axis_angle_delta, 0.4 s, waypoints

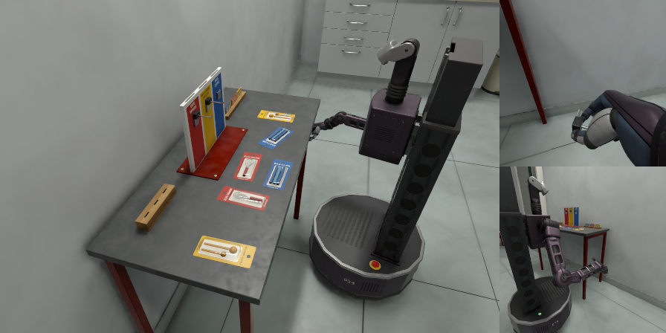R 434 -301 465, 25 58 -78, 92 -39 0, 5, tips 13 27 104, 13 52 105, 6 38 53, -9 35 47, -18 34 43. Base. Camera -11 1162 1459, 39 -68 -62, -87 -49 -1

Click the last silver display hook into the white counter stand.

position: 0.0 0.0 9.5; gripper: 0.0; thumb: 0.2 1.8 -0.6; index: 0.3 -1.6 -0.6; middle: 0.0 0.0 0.0; ring: 0.0 0.0 0.0; little: 0.0 0.0 0.0
base: 0.0 0.0 0.0
